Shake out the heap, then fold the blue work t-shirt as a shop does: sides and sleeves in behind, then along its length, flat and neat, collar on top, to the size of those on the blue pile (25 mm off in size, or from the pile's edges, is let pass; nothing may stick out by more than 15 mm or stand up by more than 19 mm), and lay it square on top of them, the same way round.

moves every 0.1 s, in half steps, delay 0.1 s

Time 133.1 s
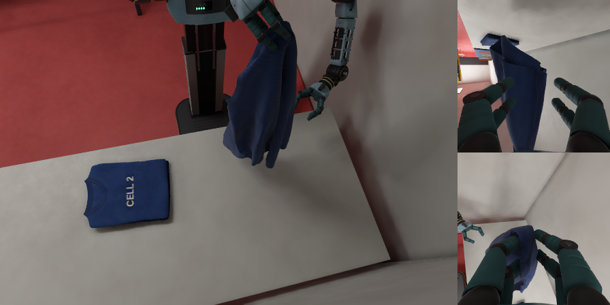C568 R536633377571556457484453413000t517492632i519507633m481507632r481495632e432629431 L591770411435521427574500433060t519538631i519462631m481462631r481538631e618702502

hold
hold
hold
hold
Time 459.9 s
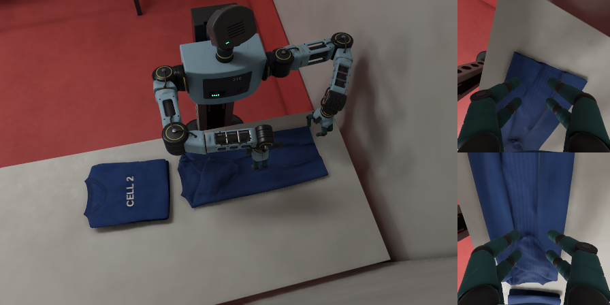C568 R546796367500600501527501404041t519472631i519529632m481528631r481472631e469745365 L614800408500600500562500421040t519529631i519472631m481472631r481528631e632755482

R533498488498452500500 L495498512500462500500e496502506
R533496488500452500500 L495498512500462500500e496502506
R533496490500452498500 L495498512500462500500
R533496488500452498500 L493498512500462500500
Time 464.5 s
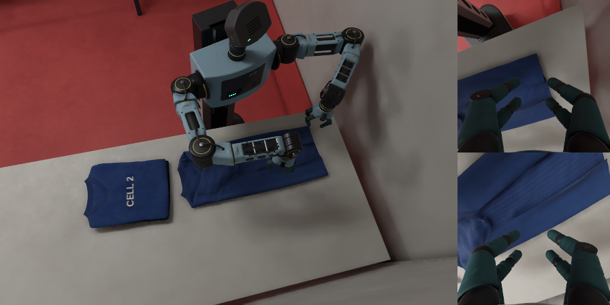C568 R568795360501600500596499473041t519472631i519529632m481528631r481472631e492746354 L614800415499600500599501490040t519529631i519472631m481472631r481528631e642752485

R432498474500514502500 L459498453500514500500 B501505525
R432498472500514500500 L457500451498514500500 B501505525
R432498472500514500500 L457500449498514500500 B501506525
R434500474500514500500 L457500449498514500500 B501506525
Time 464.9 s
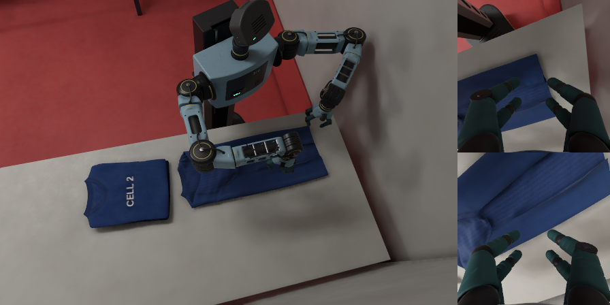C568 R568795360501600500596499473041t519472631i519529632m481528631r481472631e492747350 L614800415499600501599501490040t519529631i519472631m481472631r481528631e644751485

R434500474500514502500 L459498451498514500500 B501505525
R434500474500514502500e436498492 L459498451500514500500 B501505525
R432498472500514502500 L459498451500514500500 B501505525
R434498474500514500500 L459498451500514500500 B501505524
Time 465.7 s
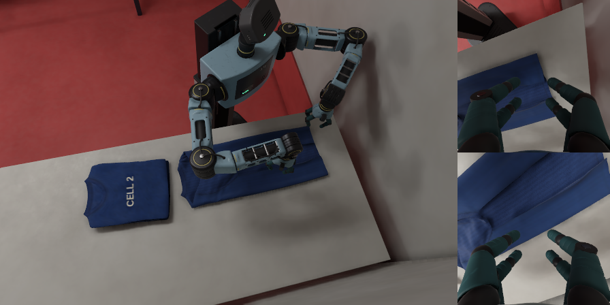C568 R568795359501600500596499473041t519472631i519529632m481528631r481472631e493748344 L614800415499600501599501490040t519529631i519472631m481472631r481528631e645750484

R439498478500512502500 L463498458498512500500 B501505522
R443498478500512502500 L465498458500512500500 B501505522
R445500478500512502500 L467500460500512500500 B501504521
R445500478500512500500 L467498460500512500500 B501504520
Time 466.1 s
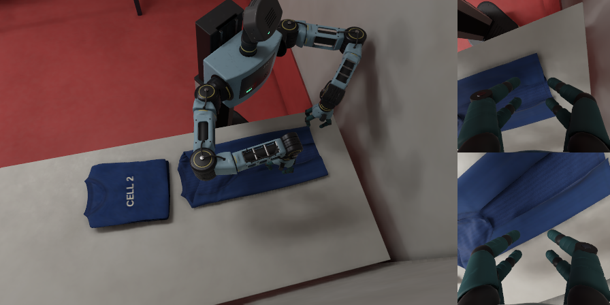C568 R568795359500600500596500473041t519472631i519529632m481528631r481472631e493749343 L613800415500600501599500490040t519529631i519472631m481472631r481528631e644750484

R447500479500512500500 L466500462498512500500 B501504519
R449498481500510500500 L468498464498510500500 B501504518
R453498483500510502500 L472500466498510500500 B501504518
R455498483500510502500 L474498468498508500500 B501504517
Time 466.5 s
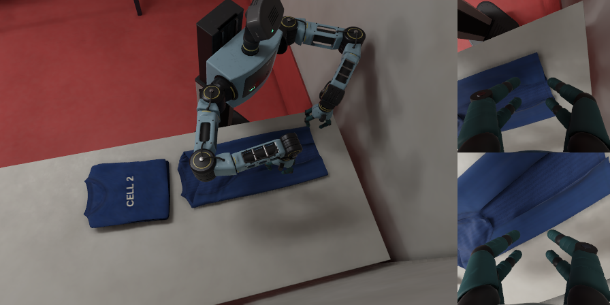C568 R567795359501600500596500472041t519472631i519529632m481528631r481472631e493750343 L613800414500600500599500489040t519529631i519472631m481472631r481528631e643750484

R459498483500508502500 L474500470500508500500e488494461 B500503516
R461498483500508500500 L476498470500508500500e488492463 B500503514
R461498485500508500500 L476498474500508500500 B501503513
R465500488500508500500 L479498477498508500500 B501503512
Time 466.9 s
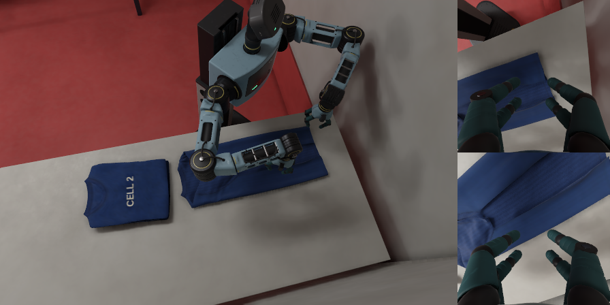C568 R567795359500600500596500472041t519472631i519529632m481528631r481472631e493750343 L613800414500600501599500489040t519529631i519472631m481472631r481528631e641749485

R471500490 L481500479 B500502511
R473500490500506500500 L485500481498506500500 B500502510
R474498492 L483500483 B501502509
R478498493500504500500 L487500485500504500500 B501502508
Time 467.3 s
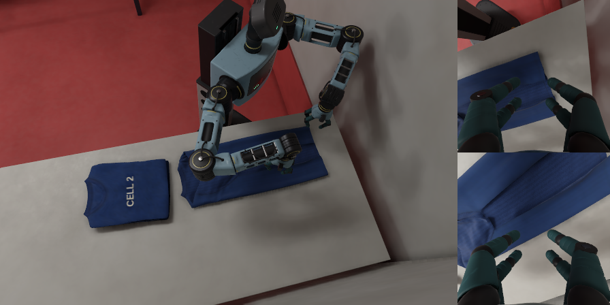C568 R567795359500600501596500472041t519472631i519529632m481528631r481472631e492751343 L613800414500600500599500489040t519529631i519472631m481472631r481528631e640748485

R482500495500504502500 L489500487500504500500 B500501506
R486500497 L491500491 B500501505
R486498499 L492498495 B500501504
R492498499498502500500 L494498498500502500500
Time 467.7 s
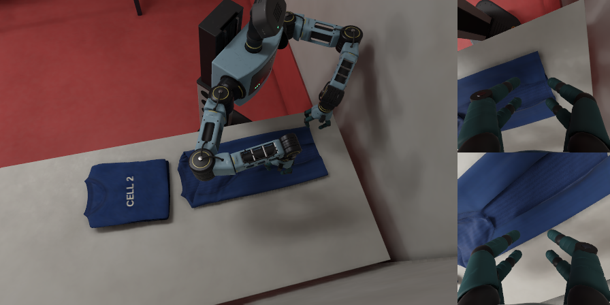C568 R566795359500600501596500472041t519472631i519529632m481528631r481472631e492751344 L612800413500600500599500489040t519529631i519472631m481472631r481528631e639748485

R496498500
hold
hold
hold
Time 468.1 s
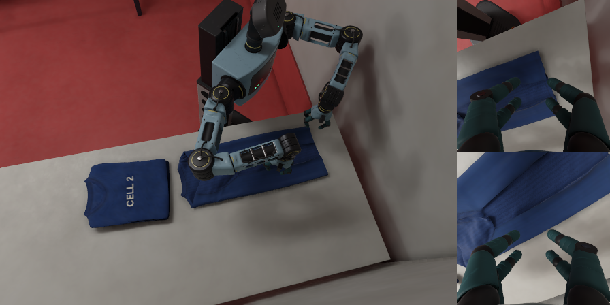C568 R566795358500600500596500471041t519472631i519529632m481528631r481472631e492751344 L612800413500600501599500488040t519529631i519472631m481472631r481528631e639748484

hold
R531508510500492502500t500502500i500496499m500497500r500503499 L502508506500494502500t500498499i500504499m500503499r500497499
R563518518500482502500t500509498i500485496m500487497r500514497 L503516508500488502500t500491498i500515496m500514497r500487497
R591526524500476504500t500504499i500493499m500494499r500507499 L507524508500484504500t500496499i500507499m500506499r500494499
R603530527500474504500t500511497i500484495m500485495r500516495 L509526511500482504500t500489497i500516495m500516495r500484496
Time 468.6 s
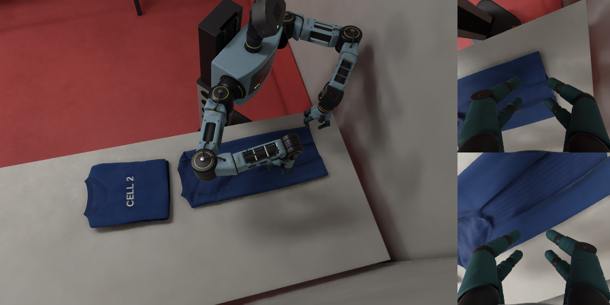C568 R569796359499600500597501475033t519475631i519524631m481524630r481476630e496751343 L612801413499600501600501491033t519526630i519476630m481476630r481524630e639749485

R605530527500472504500t500497501i500505501m500505501r500495501 L507526510500482504500t500502502i500494502m500495502r500505502
R605530527500472502500i500507502m500507502 L505526510498482504500t500504502m500493502
R602530529500472502500m500509503 L505526510498480504500
R605530527498472502500 L505526510498480504500r500504501
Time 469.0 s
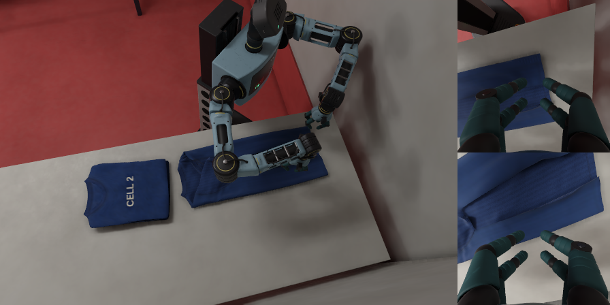C568 R586801363496600500599504489027t519477630i519520630m481521630r481480630e514752343 L613805414497600500600503500027t519523631i519480630m481480630r481521630e640751487

R604532529498472502500e612504531 L507528510500480504500i500498500
R605532527498470502500 L507528510500482504500
R605530527500470502500 L507526510500482504500
R603530527500472502500 L505526508500482504500
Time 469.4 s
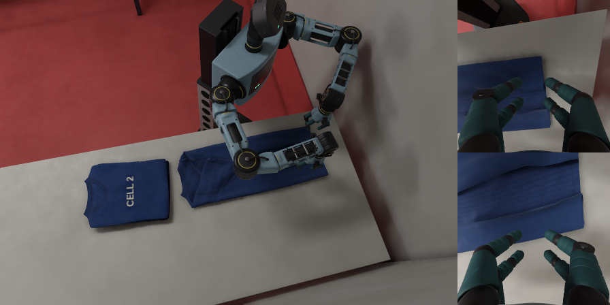C568 R602806366493600499600507504033t519475631i519524631m481525631r481476631e532753347 L615810416495600499599505511034t519525631i519475631m481475631r481525631e641754489

R597532526500472502500 L505526508500480504500
R589534524500472502500 L505528508500482504500
R571536519498480500500 L505530508498486504500
R555538516 L502534506
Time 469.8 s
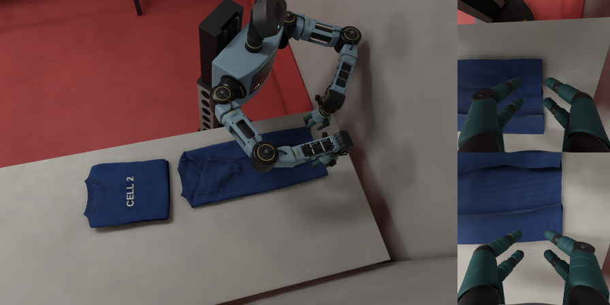C568 R618811370491600499598509520034t519475631i519524631m481525631r481476631e548755355 L616814417492600499597508521034t519525631i519475631m481475631r481525631e641756491

R537542510 L500536504
R526546508 L500538502
R520546505 L500538500
R516546507 L500538500
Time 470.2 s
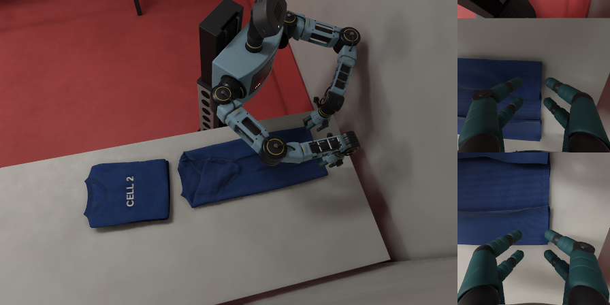C568 R625818372491600498597510524034t519475631i519524631m481525631r481476631e555758361 L616820417491600497597509524034t519525631i519475631m481475631r481525631e642759492

R516546505 L500538502
R514544505 L500536502
R510532505 L500526502
hold
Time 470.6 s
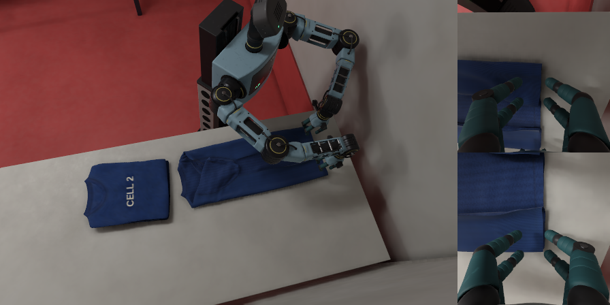C568 R628825373491600498597509524034t519475631i519524631m481525631r481476631e557762364 L617826417491600498597509525034t519525631i519475631m481475631r481525631e641761492

R500506502
hold
hold
hold
